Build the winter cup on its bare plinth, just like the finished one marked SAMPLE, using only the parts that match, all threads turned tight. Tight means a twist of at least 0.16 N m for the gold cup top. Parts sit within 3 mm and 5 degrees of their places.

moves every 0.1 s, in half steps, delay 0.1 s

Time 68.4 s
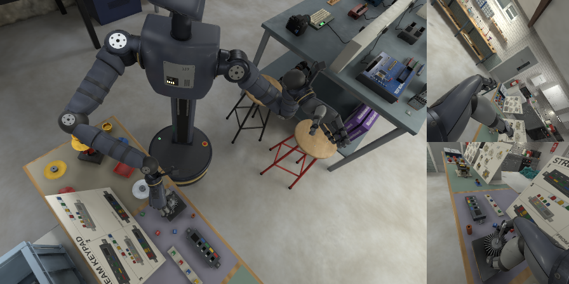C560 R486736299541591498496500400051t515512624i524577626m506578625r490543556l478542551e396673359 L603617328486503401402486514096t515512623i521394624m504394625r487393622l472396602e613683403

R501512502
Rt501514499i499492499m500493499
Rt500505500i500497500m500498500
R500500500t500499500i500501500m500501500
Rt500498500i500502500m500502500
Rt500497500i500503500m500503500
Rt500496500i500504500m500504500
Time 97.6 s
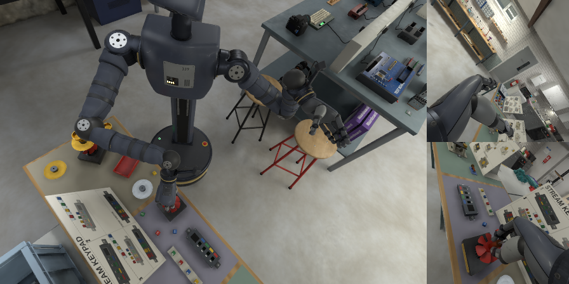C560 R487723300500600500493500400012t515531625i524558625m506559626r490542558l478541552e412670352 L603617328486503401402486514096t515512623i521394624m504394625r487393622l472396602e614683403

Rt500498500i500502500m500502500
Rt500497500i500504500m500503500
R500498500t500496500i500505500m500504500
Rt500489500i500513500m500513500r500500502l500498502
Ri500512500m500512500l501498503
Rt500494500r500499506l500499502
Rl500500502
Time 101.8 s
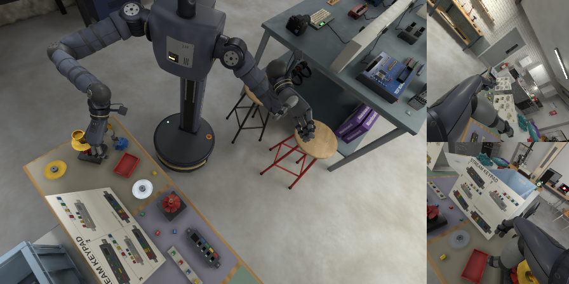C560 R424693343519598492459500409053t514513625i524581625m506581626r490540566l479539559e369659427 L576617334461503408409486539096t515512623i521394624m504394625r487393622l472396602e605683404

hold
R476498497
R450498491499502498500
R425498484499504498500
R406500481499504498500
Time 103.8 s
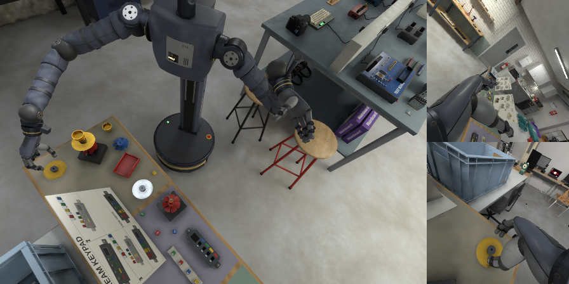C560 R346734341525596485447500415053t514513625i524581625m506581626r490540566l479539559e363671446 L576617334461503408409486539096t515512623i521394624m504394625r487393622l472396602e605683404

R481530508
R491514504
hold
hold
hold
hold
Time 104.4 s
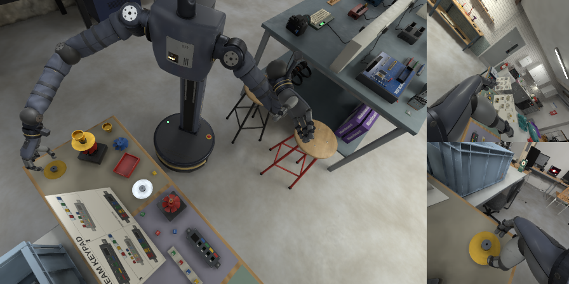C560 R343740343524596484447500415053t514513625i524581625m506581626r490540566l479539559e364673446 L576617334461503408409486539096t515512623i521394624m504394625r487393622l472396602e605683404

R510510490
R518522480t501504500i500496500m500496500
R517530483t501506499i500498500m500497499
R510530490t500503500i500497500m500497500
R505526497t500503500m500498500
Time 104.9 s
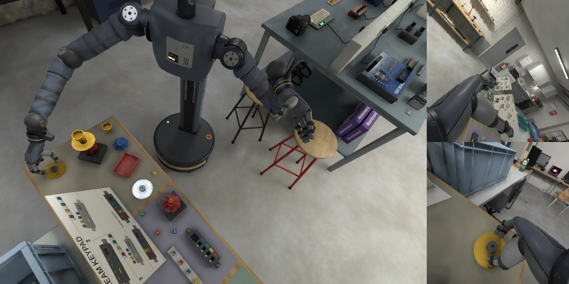C560 R346745339524596484447500415046t515518624i524578625m506577625r490540566l479539559e367676442 L576617334461503408409486539096t515512623i521394624m504394625r487393622l472396602e605683404

R503522498t500507499i499496499m500496499r500500498l500500498
R500512500t500499500i500499500m500500499r499500500l501500500
R500504500m500501500l500500501
Rm500502501r500500501
Rt500504500i500496500m500497501
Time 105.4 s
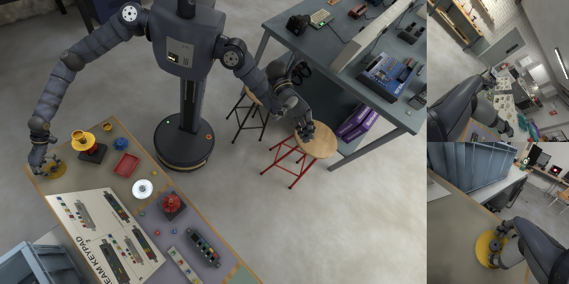C560 R346749339524596484447500415044t515517624i524577625m506577625r490540566l478539560e368678441 L576617334461503408409486539096t515512623i521394624m504394625r487393622l472396602e605683404

Ri500495500m500495500
Rt500505500i500495500m500495500
Rt500504500i500495500m500495500
Rt500504500i500495500m500495500
Rt500504500i500495500m500495500
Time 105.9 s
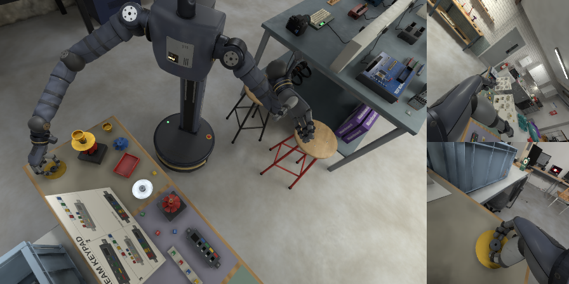C560 R346749339524596484447500415030t515524624i524569625m506569625r490540566l478539560e368678441 L576617334461503408409486539096t515512623i521394624m504394625r487393622l472396602e605683404

Rt500504500i500495500m500495500
Rt500504500i500495500m500495500
Rt499500500i500495500m500499500
Rt500502499i500499499m500499499
Rt501508498i499498499m500497498r500500499l501500499
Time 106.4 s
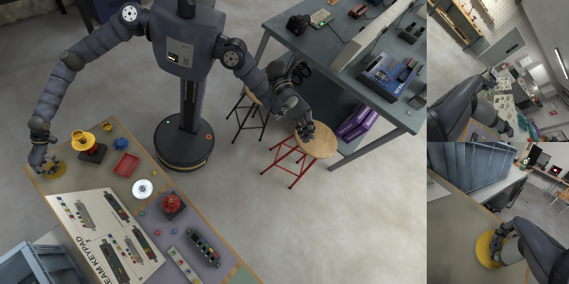C560 R346748339524596484447500415024t515526625i524563626m506565626r490540566l478539560e368678441 L576617334461503408409486539096t515512623i521394624m504394625r487393622l472396602e605683404

Rt501511497i499497499m500496498r500500497l501500497
Rt501508498i499497499m500496499
Rr500500497l500500497
Rr500500497
Rr500500497l500500498
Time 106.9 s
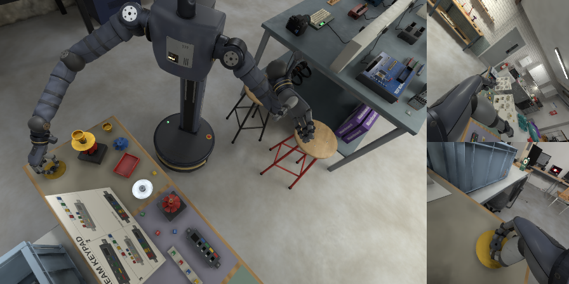C560 R346749339524596484447500415022t515528624i524564625m507565625r490540562l479539556e368678441 L576617334461503408409486539096t515512623i521394624m504394625r487393622l472396602e605683404

Rr500500497l501501498
R500496500
R500476500r500501498l500501498
R504454499
R521434495e477466516
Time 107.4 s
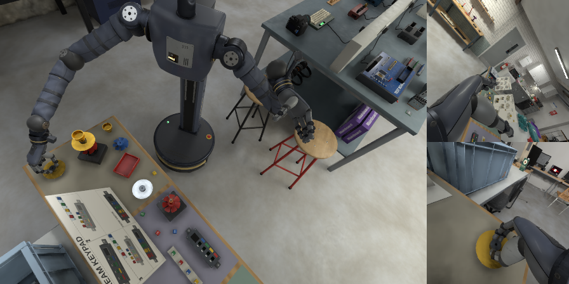C560 R347743339524596484447500415022t515528624i524564625m507565625r490541558l479541553e366676442 L576617334461503408409486539096t515512623i521394624m504394625r487393622l472396602e605683404

R541424488499496498500r499501499e479464512
R563426482499494498500e485470503
R580436478502492499500t500508498i500496499m499495498r500501499l500501499
R586440476502492499500t500509498r500501499
R586440473500492500500m500494498
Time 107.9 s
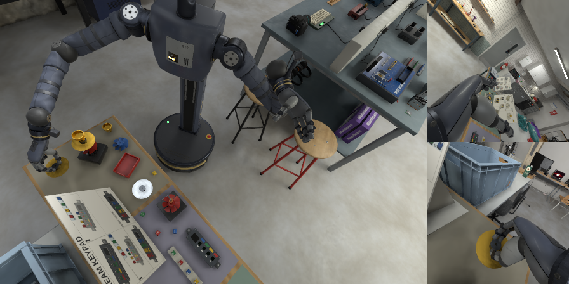C560 R364725334526596485451500413021t515528624i524563625m506565625r490542557l478542552e363668443 L576617334461503408409486539096t515512623i521394624m504394625r487393622l472396602e605683404

R586442473500492500500t501509498i499496499r500501499l500500499
R586442476500492500500
R588444475500492500500
R589448474502492499500e517482461
R594454473502490499500e520482456
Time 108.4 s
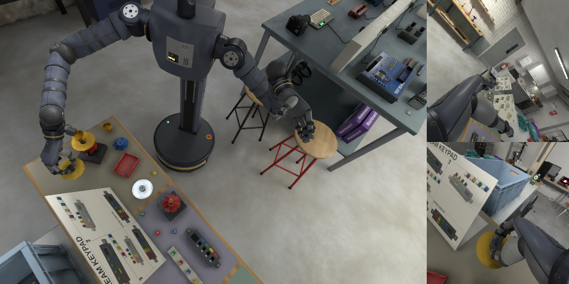C560 R388709327526596487457500409021t515528624i524563625m506565625r490543556l478542551e366665434 L576617334461503408409486539096t515512623i521394624m504394625r487393622l472396602e605683404

R596460473500490500500e525488455
R598466472500490500500e531492451
R598472472500490500500e536490447
R600480471500492500500
R601486470499492498500
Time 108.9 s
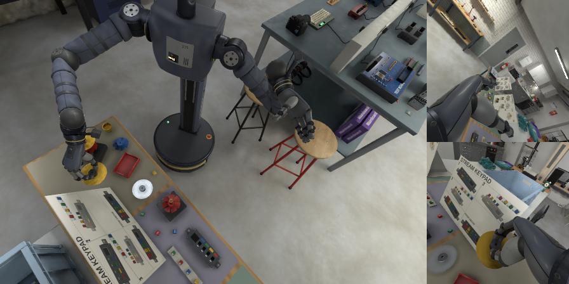C560 R416701320527596490466500406021t515528624i524563625m506565625r490543556l478542551e375662421 L576617334461503408409486539096t515512623i521394624m504394625r487393622l472396602e605683404

R601492470499490498500
R601498470500490500500
R602504472500490500500
R602508472500492500500e565498454
R600512471500492500500e569498456
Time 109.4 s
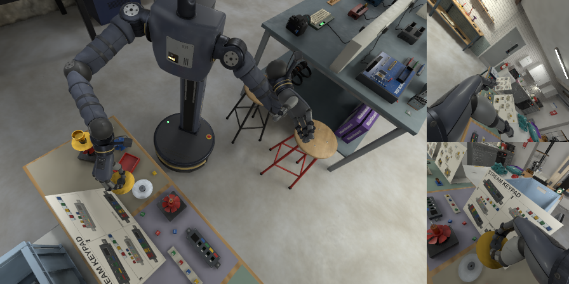C560 R444701312529596493474500403021t515528624i524563625m506565625r490543556l478542551e392663407 L576617334461503408409486539096t515512623i521394624m504394625r487393622l472396602e605683404

R598512472498492501500e572498459
R586510476498492501500
R568508481499494498500
R547506487499496498500
R530504491
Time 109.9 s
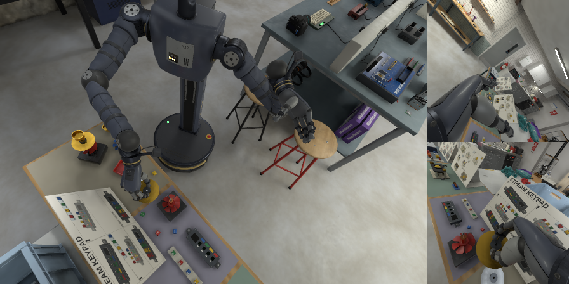C560 R465704305529595494481500402021t515528624i524563625m506565625r490543556l478542551e409663399 L576617334461503408409486539096t515512623i521394624m504394625r487393622l472396602e605683404

R515500497498498501500
hold
R498500501500500500500
hold
hold
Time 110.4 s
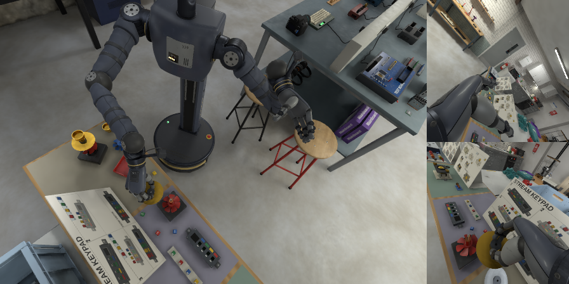C560 R467704305529596494481500402021t515528624i524563625m506565625r490543556l478542551e410663398 L576617334461503408409486539096t515512623i521394624m504394625r487393622l472396602e605683404

hold
R521500495499500498500
R542502490496500498500
R558504486495500496500e544494486
R564506484493500497500e547480484
R558504486494500499500e546472485
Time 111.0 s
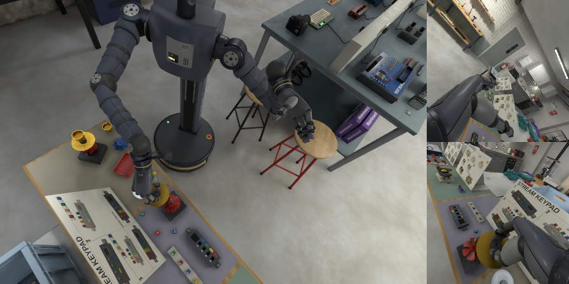C560 R477705302531595492481498402021t515528624i524563625m506565625r490543556l478542551e419661395 L576617334461503408409486539096t515512623i521394624m504394625r487393622l472396602e605683404

R545502490496500498500e536478489
R527500493496500498500
R517500496
R508504497
R503506500
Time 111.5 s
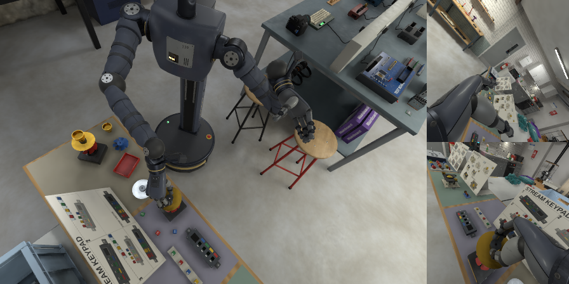C560 R486706300532594489482495402021t515528624i524563625m506565625r490543556l478542551e426659394 L576617334461503408409486539096t515512623i521394624m504394625r487393622l472396602e605683404

R498508501
R498510501
R498510501
R500510500
R500506500
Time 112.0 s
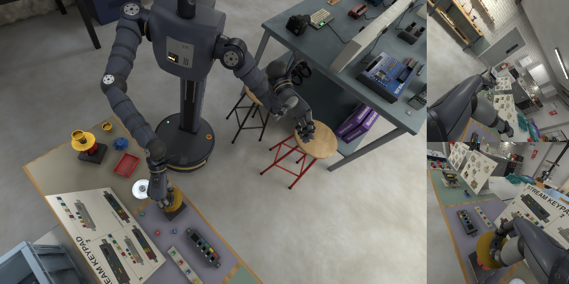C560 R486708300532594489482495402021t515528624i524563625m506565625r490543556l478542551e426660394 L576617334461503408409486539096t515512623i521394624m504394625r487393622l472396602e605683404

hold
hold
hold
R498514501
R500526500
R500528500
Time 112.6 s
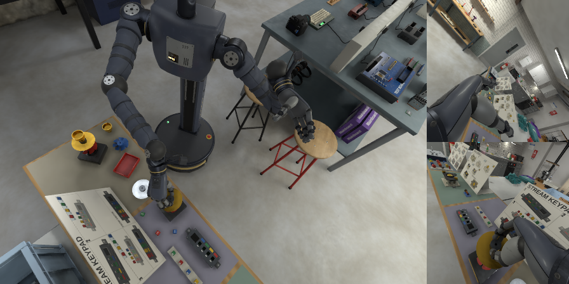C560 R486711300532594489482495402021t515528624i524563625m506565625r490543556l478542551e427662394 L576617334461503408409486539096t515512623i521394624m504394625r487393622l472396602e605683404

R500518500
R500510500
Rt500507499i500498500m500495498
Rt500502500i500499500m500498500
R500500500t500499500i500501500m500501500
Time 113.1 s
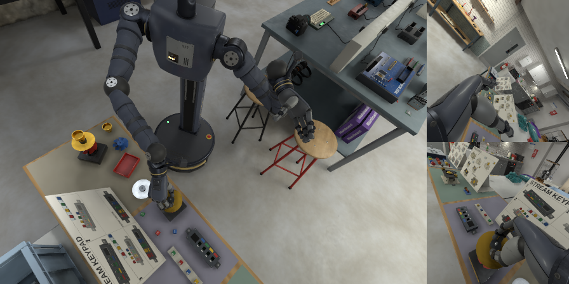C560 R486714300532594489482495402021t515528624i524563625m506565625r490543556l478542551e428663395 L576617334461503408409486539096t515512623i521394624m504394625r487393622l472396602e605683404

Rt500498500i500502500m500502500
Rt500497500i500504500m500504500
Rt500496500i500505500m500505500
R500498500t500491500i500511500m500510500r500499502l501499504
Rt500493500r500498506l500499503
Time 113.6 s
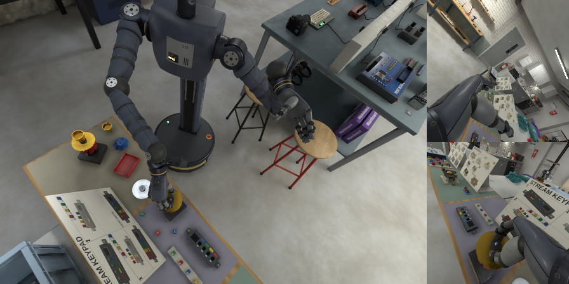C560 R486714300532594489482495402035t515521624i524570625m507572626r490543557l478541552e428663395 L576617334461503408409486539096t515512623i521394624m504394625r487393622l472396602e605683404

Rr500499504l501498506
Rl500500503
Ri500501500r500500502l500500503
R494484502l500500502
R483462504t500499500i500502500m500501500r500500502
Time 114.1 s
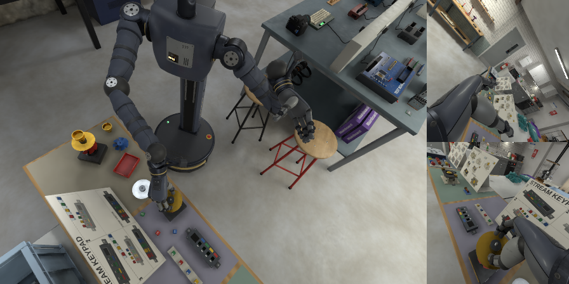C560 R486713300532594489482495402045t515517624i524576625m507577626r490541562l478540558e427663395 L576617334461503408409486539096t515512623i521394624m504394625r487393622l472396602e605683404

R462446512t500491500i500510500m500509500r500500502e447472501
R440442523t500488500i500512500m500512500r500500502l501500501e423470508
R431464544502500503500e407482521
R433496572503500505500r500499501l500499501e403496529
R439518587503500508500r500499501
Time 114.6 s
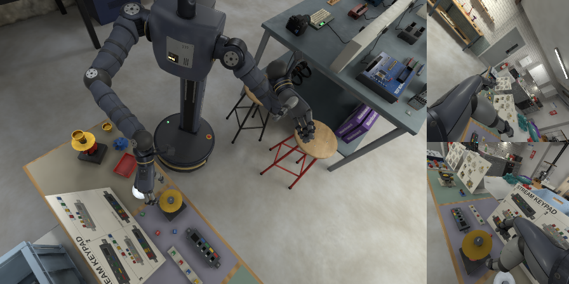C560 R471703310530595489481495402069t515505624i524588625m507589626r490541565l479539559e406658399 L576617334460503408409486539096t515512623i521394624m504394625r487393622l472396602e605684404

R441526590503500508500r500499501
R443528592505500507500
R441528593505500507500
R440528592506498508500e429500552
R441528590506498508500
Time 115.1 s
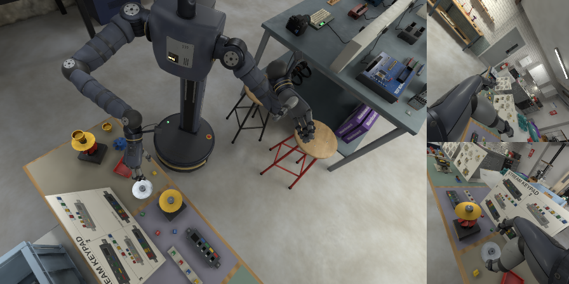C560 R455710335523597491482495402069t515505624i524589625m507589626r490540566l478539560e383660412 L576617334460503408409486539096t515512623i521394624m504394625r487393622l472396602e605684404

R441526590505500507500
R443528592505500507500
R443528592504500509500
R443528592504500509500e448498571
R441526590505500507500e451494576
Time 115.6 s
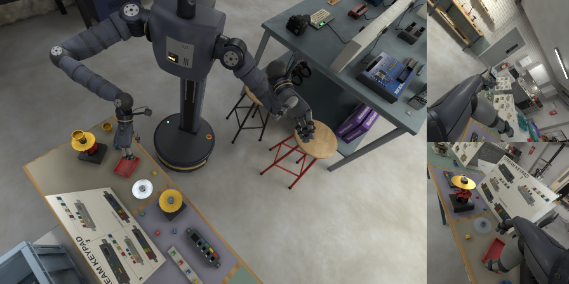C560 R439717359516599494481496402069t515505624i524589625m507589626r490540566l478539560e367662431 L576617334460503408409486539096t515512623i521394624m504394625r487393622l472396602e605683404

R441528590505500507500e455494581
R441526590503500508500
R441526590503500508500
R440526589506500508500
R437526584506500508500
